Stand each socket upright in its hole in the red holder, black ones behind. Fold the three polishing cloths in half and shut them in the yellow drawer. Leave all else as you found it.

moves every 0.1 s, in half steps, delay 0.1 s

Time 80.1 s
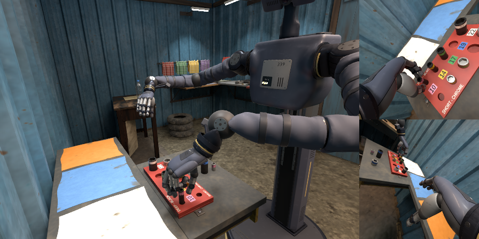C517 R458563488497594466492466406096t515488623i521606624m504606625r487607622l472604602e527531564 L497586365497600498600504509025t515473624i524433626m506433626r490460566l478461560e599539341

L501456502
L504454518500498500500t500508500i500493500m500492500
L508466542500496500500i500492500
L514484567500494500500
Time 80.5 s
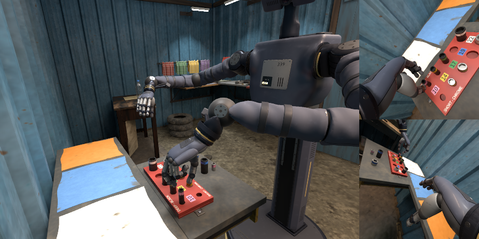C517 R458563488497594466492466406096t515488623i521606624m504606625r487607622l472604602e527531564 L498578368496600498599504510031t515476625i524430626m506430626r490460566l478461560e599536340

L519496587502494499500
L522504598501494497500e474514522
L521506600501494497500e467514528
L521506599499492498500e463516534
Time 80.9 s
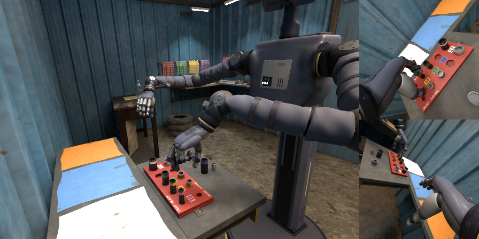C517 R458563488497594466492466406096t515488623i521606624m504606625r487607622l472604602e527531564 L502578386497600499599503514040t514481624i524425626m506426626r490460566l478461560e595539344

L521508600501492497500
L521506600501492497500
L521506600501494497500
L523506600501494497500
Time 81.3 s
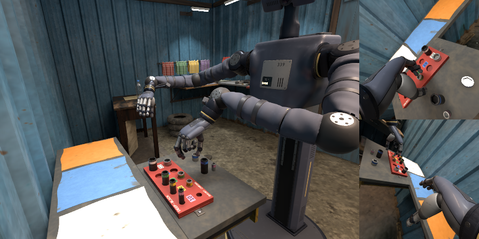C517 R458563488497594466492466406096t515488623i521606624m504606625r487607622l472604602e527531564 L506579408498600499598502520040t515481624i524425626m506425626r490460566l478461560e587543352

L522504596499494498500
L519508588500494500500
L516512573502494499500e470512550
L512522549
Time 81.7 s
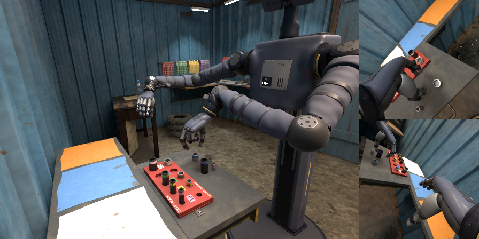C517 R458563488497594466492466406096t515488623i521606624m504606625r487607622l472604602e527531564 L511581427499600500597501525040t515481624i524425626m506425626r490460566l478461560e579548364

L506532525
L503544509
L501546502
L499540498
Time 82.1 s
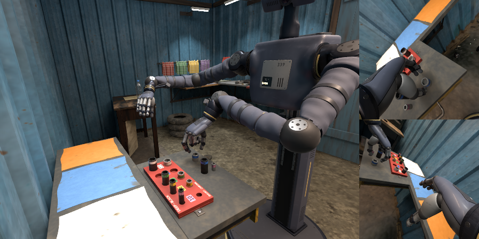C517 R458563488497594466492466406096t515488623i521606624m504606625r487607622l472604602e527531564 L512588433500600500597500525040t515481624i524425626m506425626r490460566l478461560e577551370

L499532498
L500518500
L502508499
hold
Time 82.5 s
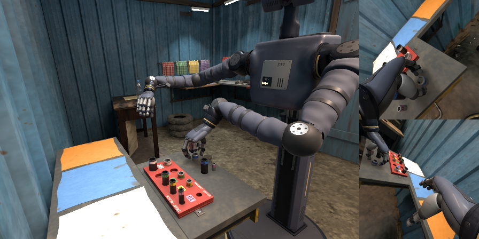C517 R458563488497594466492466406096t515488623i521606624m504606625r487607622l472604602e527531564 L512594432500600500597500525040t515481624i524425626m506425626r490460566l478461560e579554370

L500500500
hold
Lt500494500i500507500m500506500
hold
Lt500494500i500507500m500506500
Lt500495500i500507500m500506500
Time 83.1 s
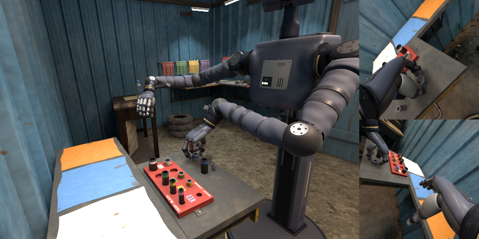C517 R458563488497594466492466406096t515488623i521606624m504606625r487607622l472604602e527531564 L512594432499600500597500525032t515477625i524430626m506430626r490460566l478461560e580554370

Lt500496500i500507500m500506500
Lt501500500i500507500m500506500
Li500503499m500506499
Lt501492498i499505498m500503498
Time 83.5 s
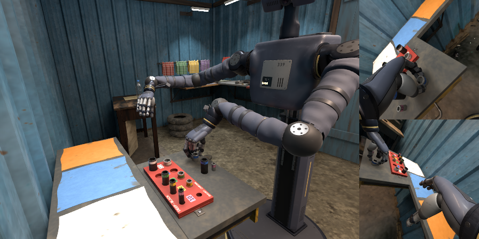C517 R458563488497594466492466406096t515488623i521606624m504606625r487607622l472604602e527531564 L512594432499600500597501525023t515474625i524437626m506436626r490460566l478461560e580554370

Lt501484496i499506498m500504498r500500497l501500498
Lt501478494i498508498m500505497
Lt501480494i498509497m500507497r500500497l501499497
Lt502482495i498510497m500508497r500500497l501500497
